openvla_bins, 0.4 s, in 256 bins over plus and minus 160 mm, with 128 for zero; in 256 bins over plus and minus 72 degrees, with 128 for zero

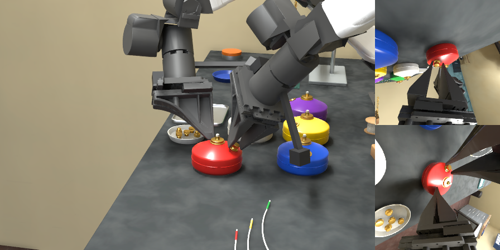R 39 14 1064, 8 95 -30, 10 -31 -95, 0. L 83 29 1020, -48 51 72, -87 -16 -47, 21. Camera 454, 1 -93 -37

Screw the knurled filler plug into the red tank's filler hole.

128 128 128 128 128 128 0 130 126 130 158 63 85 71
